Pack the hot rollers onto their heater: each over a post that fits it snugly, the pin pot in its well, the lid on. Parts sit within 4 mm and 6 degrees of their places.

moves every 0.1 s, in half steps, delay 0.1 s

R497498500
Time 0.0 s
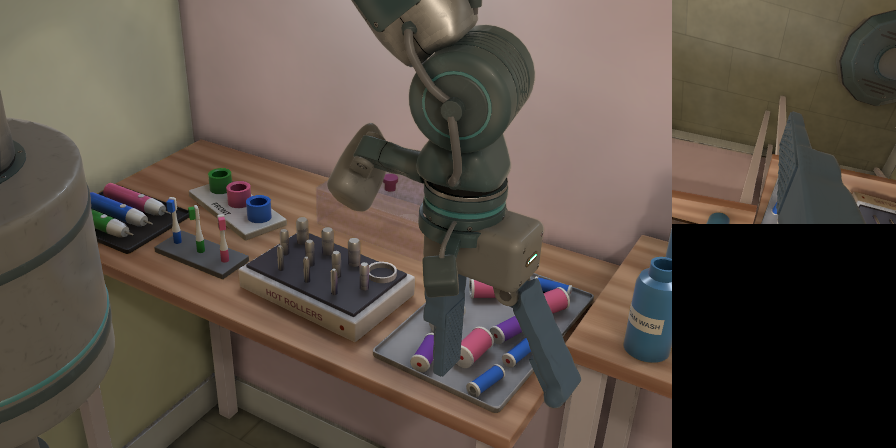C531 R525620388500600500420500560090e461491418

E510507
E535526
E569551
E600575
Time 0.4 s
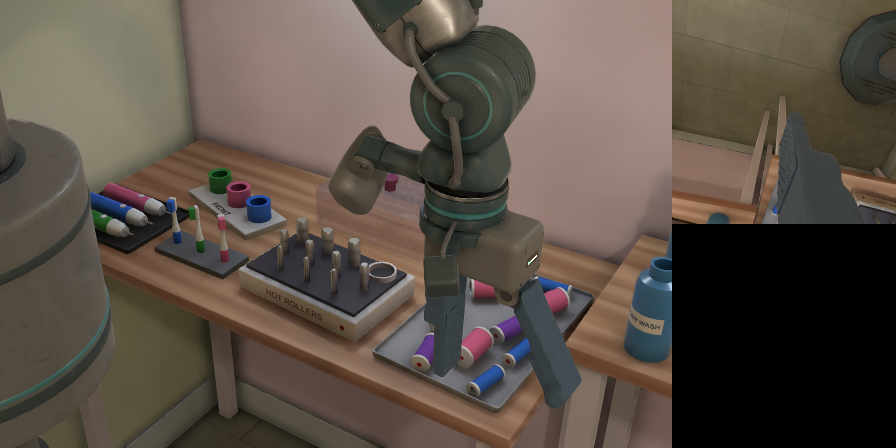C531 R525620388500600500420500560090e461491418

E618589
E619589
E601575
E567550
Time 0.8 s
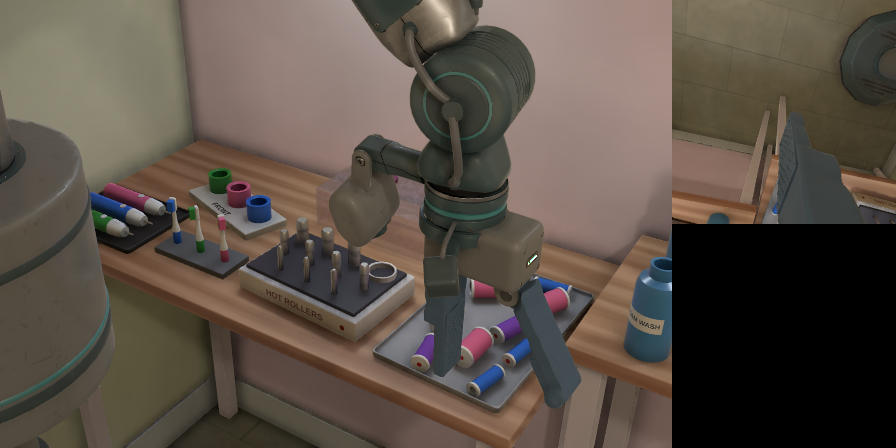C531 R525620388500600500420500560090e461491418

hold
hold
hold
hold
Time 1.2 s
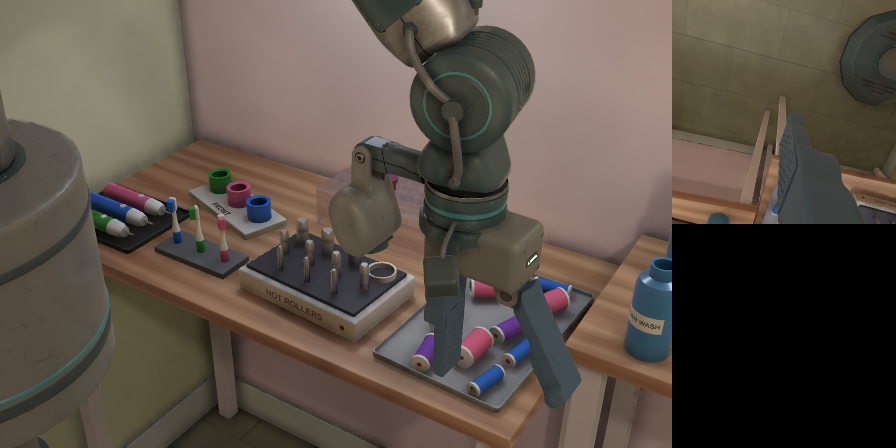C531 R525620388500600500420500560090e461491418

hold
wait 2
B500495500
B501486500
B501474500
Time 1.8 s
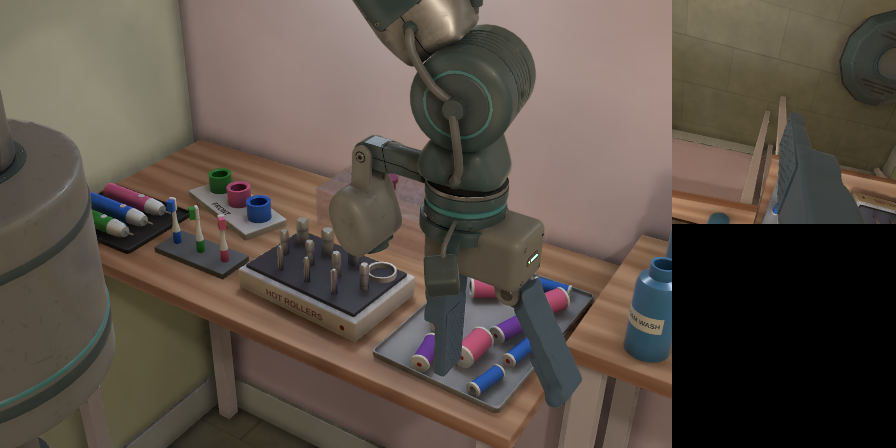C531 R526620387500600500420500560090e463491416

B502462500
B502453500
B502446499
B502443499
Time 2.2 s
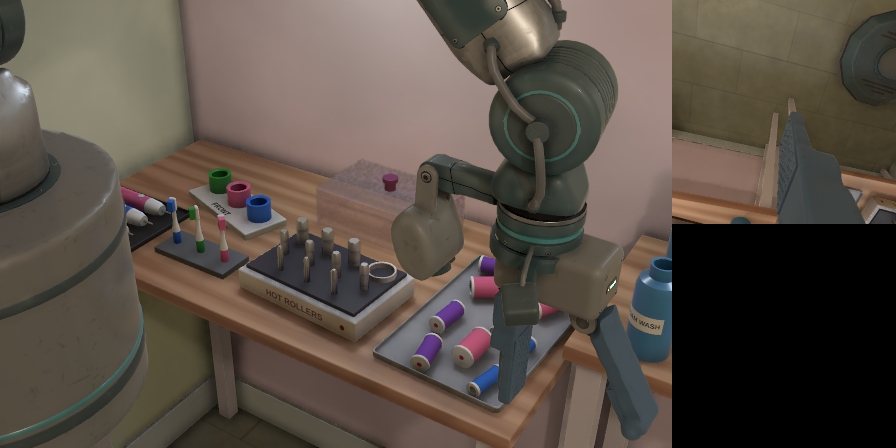C531 R540621377500600500420500560090e474491409

B503442500
B503444500
B502448500
B502455500
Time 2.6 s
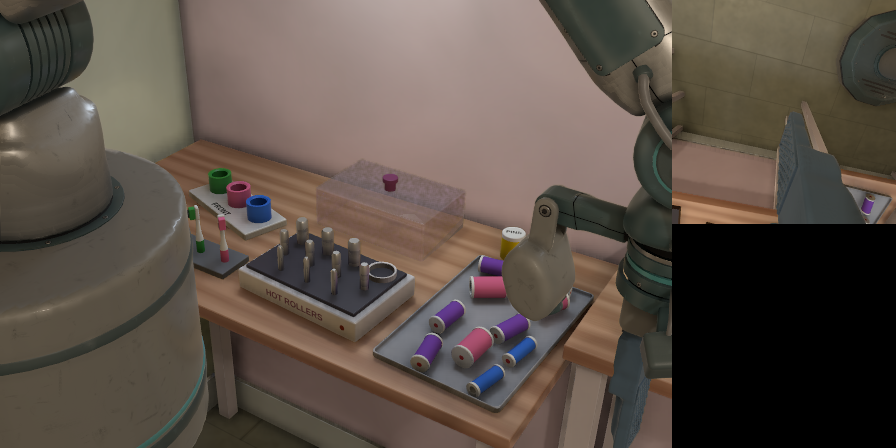C531 R560620364500600500420500560090e493491396

B502464500
B501475499
B500488500
hold
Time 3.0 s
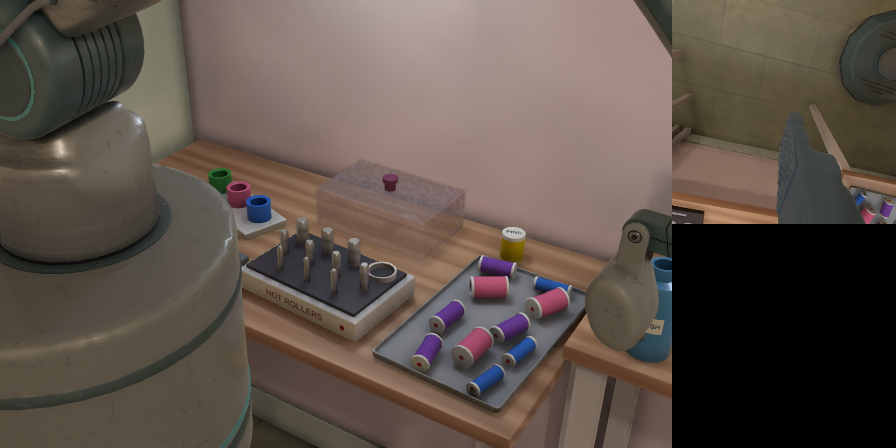C531 R571621356500600500420500560090e506490387

hold
hold
hold
hold
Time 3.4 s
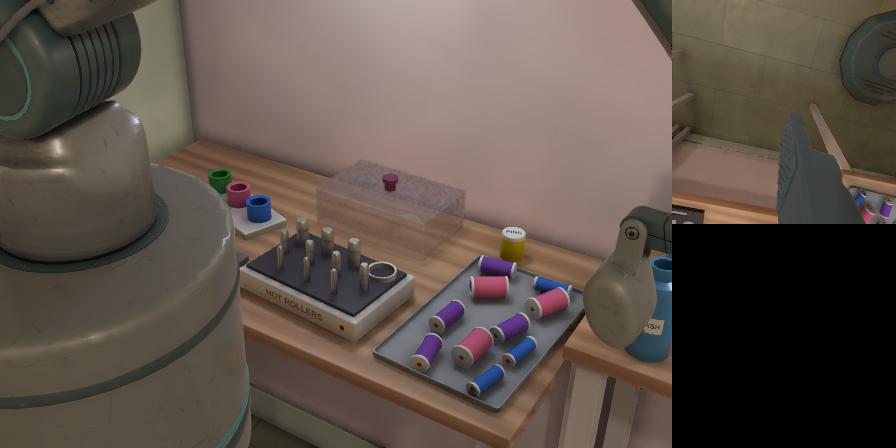C531 R570620356500600500420500560090e506491386

hold
hold
R491494524497502502500
R485492554494502505460
